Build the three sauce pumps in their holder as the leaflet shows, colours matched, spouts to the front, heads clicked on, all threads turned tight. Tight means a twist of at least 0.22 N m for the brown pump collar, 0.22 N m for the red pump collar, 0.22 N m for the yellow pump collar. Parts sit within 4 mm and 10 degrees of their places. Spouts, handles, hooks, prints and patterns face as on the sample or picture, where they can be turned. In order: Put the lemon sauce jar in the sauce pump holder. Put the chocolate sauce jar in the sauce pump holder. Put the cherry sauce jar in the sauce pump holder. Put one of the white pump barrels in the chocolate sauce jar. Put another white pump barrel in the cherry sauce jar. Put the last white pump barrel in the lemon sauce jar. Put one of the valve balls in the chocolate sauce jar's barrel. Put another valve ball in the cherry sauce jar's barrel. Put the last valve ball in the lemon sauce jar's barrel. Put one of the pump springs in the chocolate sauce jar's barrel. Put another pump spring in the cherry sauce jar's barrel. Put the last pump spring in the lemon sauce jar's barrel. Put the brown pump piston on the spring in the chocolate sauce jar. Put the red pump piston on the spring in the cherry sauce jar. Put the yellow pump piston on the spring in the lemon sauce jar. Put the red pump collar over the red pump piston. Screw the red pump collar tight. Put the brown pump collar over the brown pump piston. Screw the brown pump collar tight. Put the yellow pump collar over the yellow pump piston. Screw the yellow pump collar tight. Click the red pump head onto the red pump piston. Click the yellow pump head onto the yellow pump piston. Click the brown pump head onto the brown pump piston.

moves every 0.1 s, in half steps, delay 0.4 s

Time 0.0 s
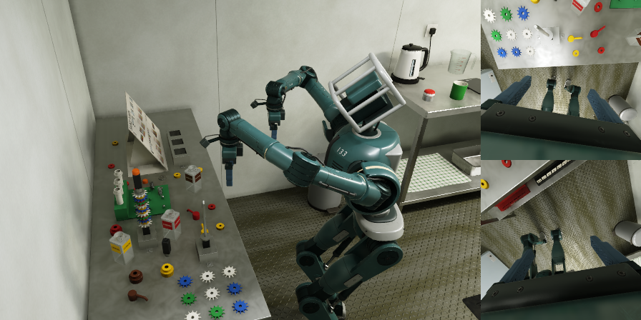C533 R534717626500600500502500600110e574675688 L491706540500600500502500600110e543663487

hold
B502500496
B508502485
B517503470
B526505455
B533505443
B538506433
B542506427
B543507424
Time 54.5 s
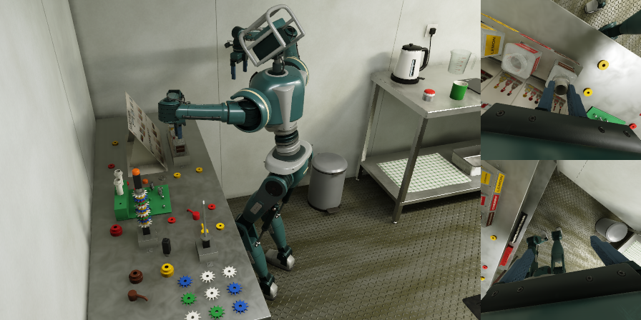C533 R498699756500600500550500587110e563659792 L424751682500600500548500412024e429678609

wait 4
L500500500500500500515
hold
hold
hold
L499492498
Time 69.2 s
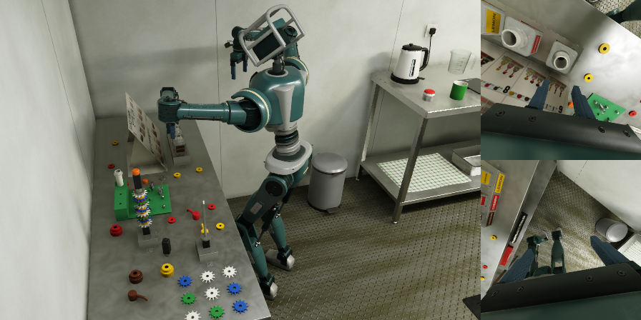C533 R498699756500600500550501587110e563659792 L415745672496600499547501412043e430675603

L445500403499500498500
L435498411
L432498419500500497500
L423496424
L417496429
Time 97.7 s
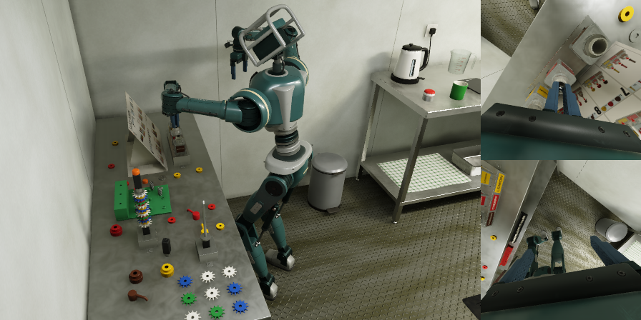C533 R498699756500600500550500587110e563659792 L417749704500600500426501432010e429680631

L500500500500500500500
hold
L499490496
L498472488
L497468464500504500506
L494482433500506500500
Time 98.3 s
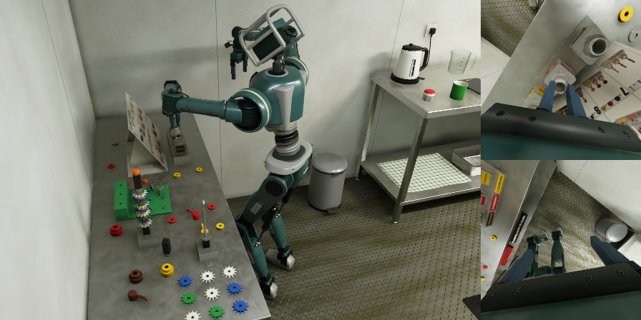C533 R498699756500600500550500587110e563659792 L417749704500600500426500432022e429680631

L490496405500508500500
L488504389500510500500
L488506384500510500500
L489508378499510498500
L488506381499512498500
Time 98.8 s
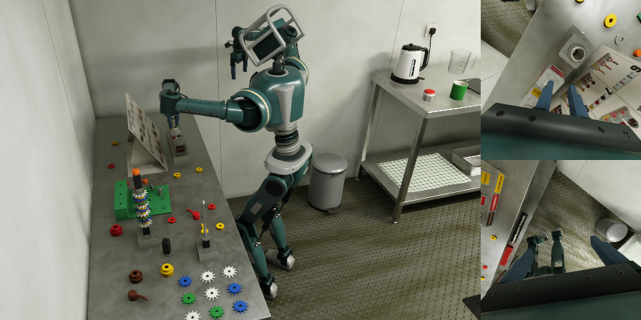C533 R498699756500600500550500587110e563659792 L416744694500600500424500434028e429677623

L488506381499512498500e533502398
L488506384500510500500
L490506382500510500500
L488508381500510500500
L488510381499510498500
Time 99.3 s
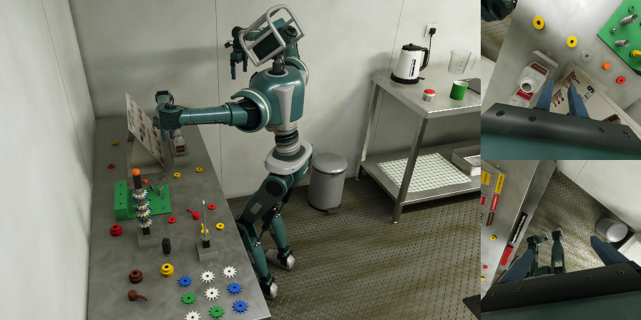C533 R498699756500600500550500587110e563659792 L413745664500600500418500442028e432678594

L489526388497510500500
L491550399497510500500
L492576424500508500500
L495598453500504500500
L496596480
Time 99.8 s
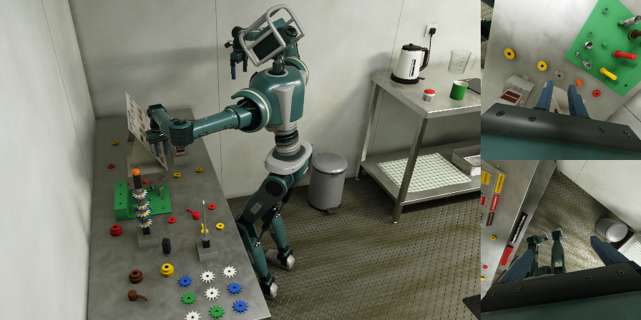C533 R498699756500600500550500587110e563659792 L410749630500600500413500451028e449682566

L499578496
L500548500e488502510
L500520500
L498502501
hold
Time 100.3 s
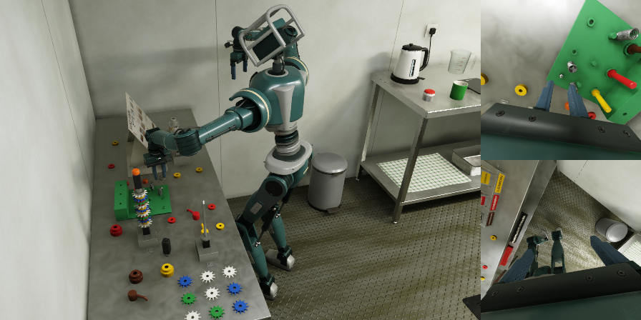C533 R498699756500600500550500587110e563659792 L409769619500600500411500454028e452686563

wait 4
L500520497
L502538496
L502544496
L500536500
L500524500
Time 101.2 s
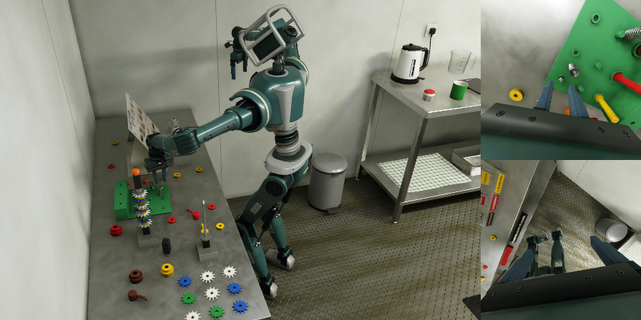C533 R498699756500600500550500587110e563659792 L409773619500600500411500454028e450687564

L500514500
hold
hold
hold
L500500500500500500480
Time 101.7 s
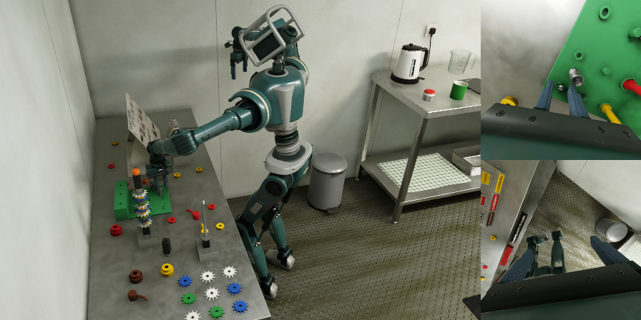C533 R498699756500600500550500587110e563659792 L409782619500600500411500454028e448689567

hold
hold
hold
hold
hold
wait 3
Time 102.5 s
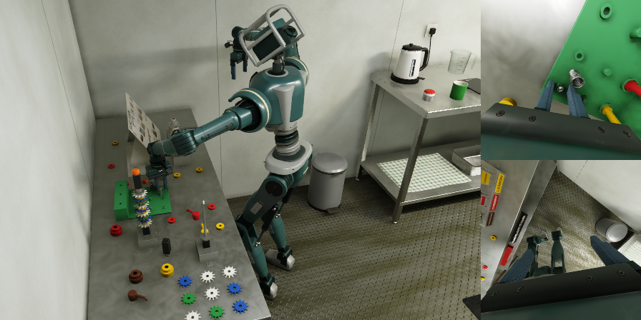C533 R498699756500600500550500587110e563659792 L409782619500600500411500454017e448689567

hold
L500488500500500500497
L500468500500500500497
L500438500500500500497
L500412500
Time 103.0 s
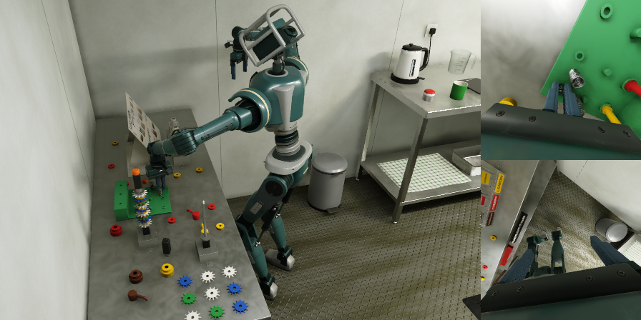C533 R498699756500600500550500587110e563659792 L409782619500600500411500454010e448689567

L500394500
L501388502
L502390512
L500394528
L499412552e476476524
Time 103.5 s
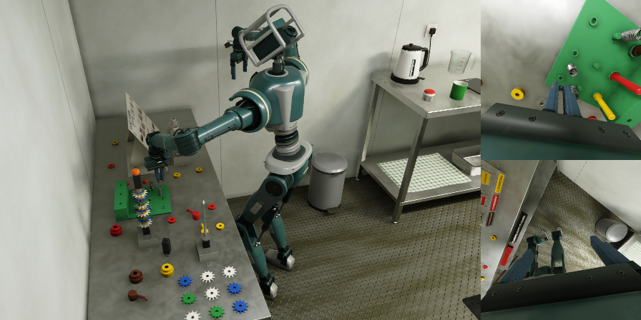C533 R498699756500600500550500587110e563659792 L409768619500600500411500454010e451687563

L501438581e455472546
L502468601e445472562
L502492611
L501502612
L502506614
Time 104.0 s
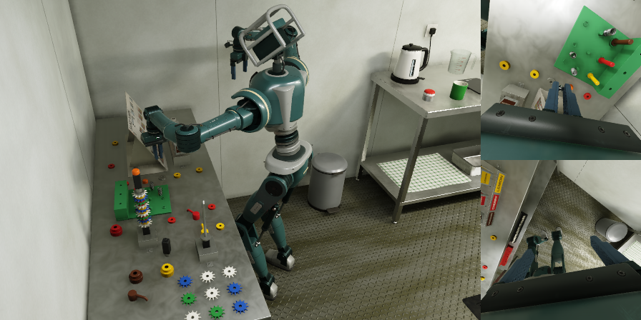C533 R498699756500600500550500587110e563658792 L409742626500600500411500454010e452682562

L502504614
L502504614
L502504614e466490605
L503506616
L501504612
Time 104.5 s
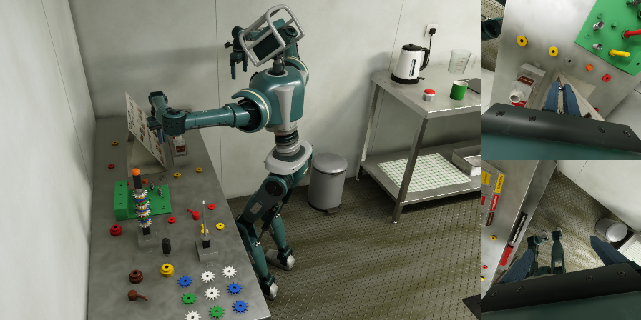C533 R498699756500600500550500587110e563659792 L410740655500600499411500454010e437677583

L502504614
L502504611
L504504613
L502504614
L501504612
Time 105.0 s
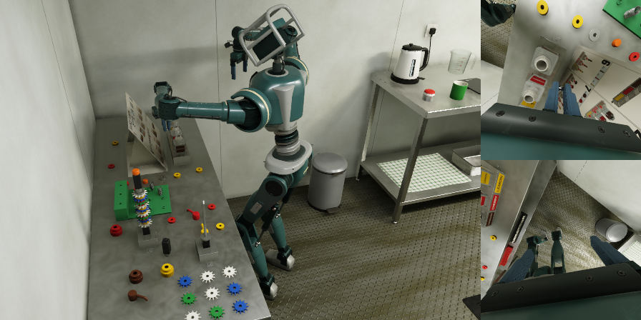C533 R498699756500600500550500587110e563658792 L410741685501600499411500454010e429676610

L502506607
L501510600
L501520574
L501532546
L497532518
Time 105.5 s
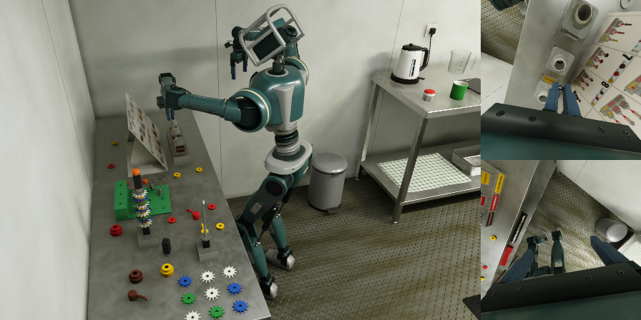C533 R498699756500600500550500587110e563658792 L411742714501600499411501454010e431679639

hold
hold
L500500500501500502500
hold
hold
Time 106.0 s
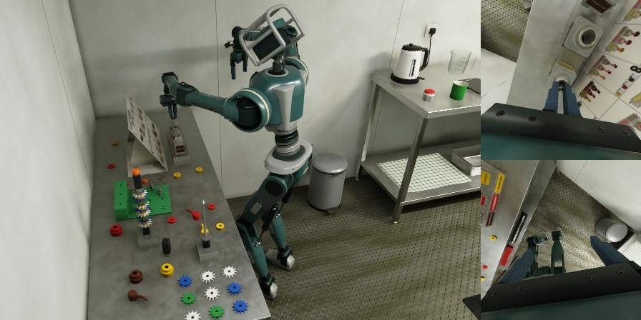C533 R498699756500600500549500587110e563658792 L411748728501600500411501454010e439685659

hold
L500500500500500500512
hold
hold
hold
L500488497
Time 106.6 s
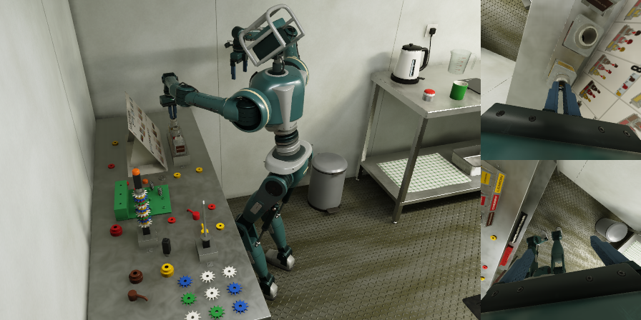C533 R498699756500600500550500587110e563658792 L411749728500600500411500454010e439685658

L502468493
L501458476500498500500
L503464449500494500500
L505480421500492500513
L509496400500490500500
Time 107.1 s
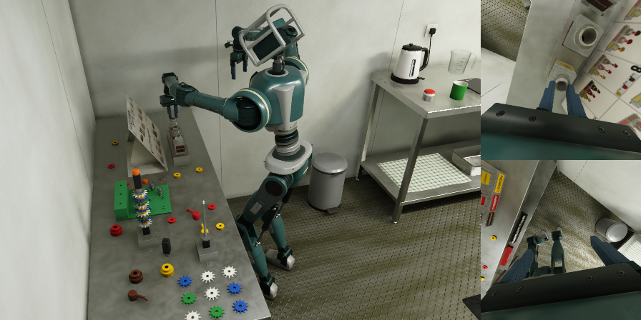C533 R498699756500600500550500587110e563658792 L411748728500600500411500454022e439684658

L510510389499488498500e470484383
L511514386499488498500
L510514389499490498500
L510514389499490498500
L509516387499488498500
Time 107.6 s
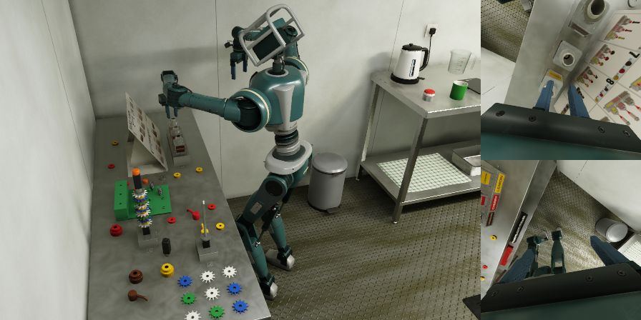C533 R498699756500600500550500587110e563658792 L413741713499600500414500449034e431678640

L505516388500488500500
L503516389500488500500
L499516388499488498500
L496518387499488498500e533508401
L493518387499490498500e540504406
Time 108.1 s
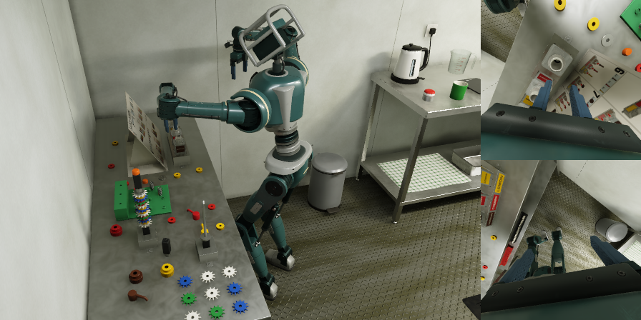C533 R498699756500600500550501587110e563659792 L415745684500600500419500441035e429677610

L492518388499490498500
L488520389500488500500
L484520392500488500500
L480520390500488500500
L477520392497490500500
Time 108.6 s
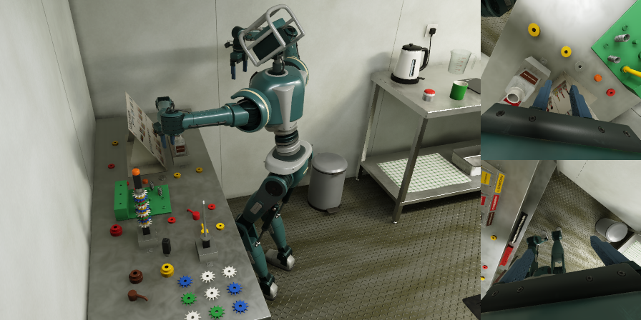C533 R498699756500600500549500587110e563658792 L415749655500600500426500433035e437679584

L476522391497490500500
L474522392500488500500
L473522393500488500500
L472522392498488501500
L471522395498490501500
